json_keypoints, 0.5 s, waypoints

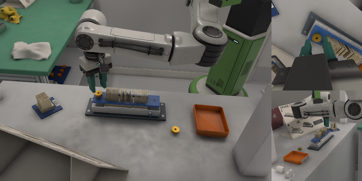R 822 81 113, 0 0 -100, -100 -10 0, 33. Base. Camera 1037 653 608, -42 -64 -65, -85 52 4
{"arm": {"points": [822.3, 81.1, 233.0, 848.0, 83.3, 112.9, 795.7, 78.3, 113.1]}, "base": [0.0, 0.0, 0.000]}

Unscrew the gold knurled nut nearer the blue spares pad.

{"arm": {"points": [822.6, 80.7, 233.1, 834.8, 57.6, 113.1, 810.2, 104.0, 113.2]}}
